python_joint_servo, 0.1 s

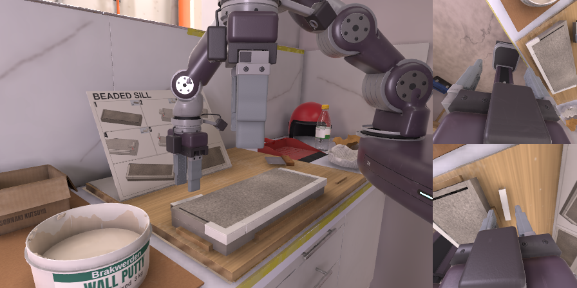R joints 2 48 -3 99 0 36 -42, 507 -203 81, 1 0 -100, 65 -76 1, 44. L joints -17 21 -11 115 0 55 17, 405 83 257, 0 0 -100, 0 -100 0, 94. Torso joints 737. Base. Camera 440 421 312, 0 -98 -22, -100 0 1
right.servo_j([0.030, 0.837, -0.054, 1.722, -0.001, 0.624, -0.737])
right.gripper.move(0.044)
left.servo_j([-0.298, 0.363, -0.193, 2.009, 0.000, 0.962, 0.299])
left.gripper.move(0.094)
torso.move(0.737)
base.move(0.000, 0.000, 0.000)

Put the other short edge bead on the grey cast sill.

right.servo_j([0.034, 0.862, -0.041, 1.717, -0.001, 0.594, -0.742])
right.gripper.move(0.028)
left.servo_j([-0.299, 0.365, -0.193, 2.008, 0.000, 0.963, 0.299])
